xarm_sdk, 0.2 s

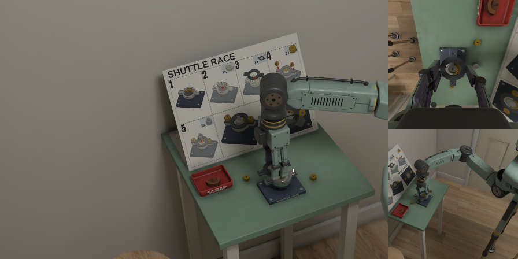R 660 306 103, 0 1 -100, 95 30 1, 56. Base. Camera -592 478 1304, 77 2 -64, -5 -99 -9
arm.set_servo_cartesian([659.7, 306.0, 102.6, 179.7, -0.3, 107.4])
arm.set_gripper_position(398)
base.move(0.0, 0.0, 0.0)

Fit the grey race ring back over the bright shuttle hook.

arm.set_servo_cartesian([664.5, 288.5, 95.9, 180.0, 0.1, 107.0])
arm.set_gripper_position(319)
